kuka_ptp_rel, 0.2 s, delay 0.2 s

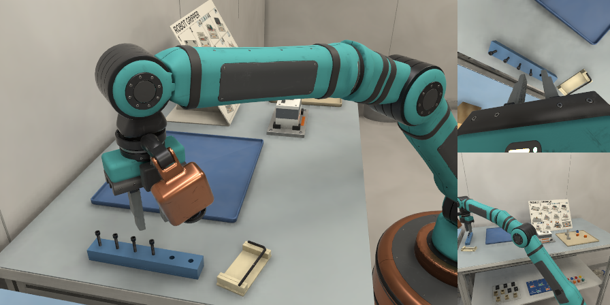R joints -55 38 44 0 98 -91, 602 772 90, 0 -1 -100, -56 -83 1, 30. Camera 254 1189 495, 39 -78 -48, -90 -44 -2

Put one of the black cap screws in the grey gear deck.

; hold
